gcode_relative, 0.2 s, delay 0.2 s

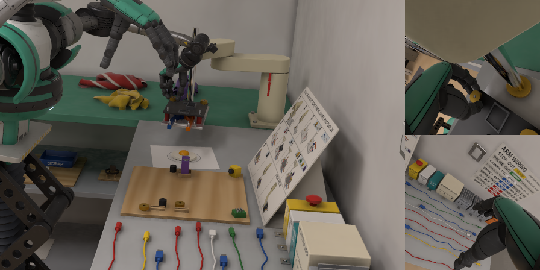R 393 -472 456, 0 0 -100, 100 0 0, 96, tips 15 -12 123, 21 106 124, 4 106 125, -13 107 122, -28 104 102. L 366 559 133, 1 0 -100, 84 -54 0, 19, tips 15 -29 125, 24 -62 125, 7 -63 125, -10 -40 66, -21 -39 59. Base. Camera 566 -1638 713, -4 95 -31, 99 7 8

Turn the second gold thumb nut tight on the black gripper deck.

T2 G91 G1 X0.0 Y-0.6 Z0.1 A-0.1 B0.0 C-5.8 S1.3
T2 M100 (thumb) -0.1 -1.4 -0.5
T2 M100 (index) -0.3 2.3 -0.9
T2 M100 (middle) 0.3 1.8 -0.9
T2 M100 (ring) 0.0 -0.1 -1.6
T2 M100 (little) 0.0 -1.6 -1.6
